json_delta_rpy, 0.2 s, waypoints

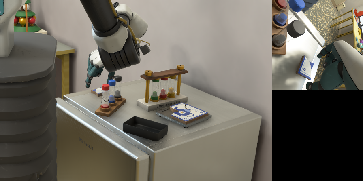R 455 -284 768, 25 15 -96, -49 87 1, 45, tips 15 6 124, 15 88 126, 6 44 74, -10 40 66, -22 39 59. Base. Camera -928 -201 1251, 93 -14 -34, -13 -99 5

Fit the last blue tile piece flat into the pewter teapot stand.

{"arm": {"position": {"x": -2.1, "y": -3.4, "z": -2.7}, "rotation": {"roll": -0.1, "pitch": -1.0, "yaw": 2.0}, "grip": 0.41, "thumb": {"thumb_x": 0.0, "thumb_y": 6.0, "thumb_z": 0.0}, "index": {"index_x": 0.0, "index_y": -3.0, "index_z": -1.0}, "middle": {"middle_x": 0.0, "middle_y": -0.5, "middle_z": -0.4}, "ring": {"ring_x": 0.0, "ring_y": 0.1, "ring_z": -0.6}, "little": {"little_x": 0.4, "little_y": -0.7, "little_z": -0.8}}}
